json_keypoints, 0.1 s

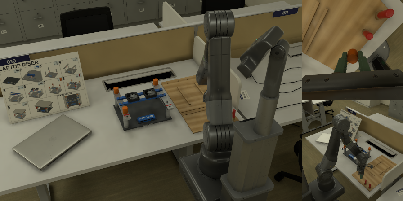R 357 -141 73, 1 0 -100, -75 -67 0, 25. Base. Camera -843 581 1213, 75 -25 -61, -33 -94 -2
{"arm": {"points": [355.9, -140.2, 193.2, 373.5, -125.6, 73.2, 340.1, -155.4, 73.1]}, "base": [0.0, 0.0, 0.000]}

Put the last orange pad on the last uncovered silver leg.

{"arm": {"points": [376.7, -107.8, 241.9, 390.3, -96.3, 121.9, 364.3, -119.6, 121.8]}, "base": [-0.1, 0.0, 0.000]}
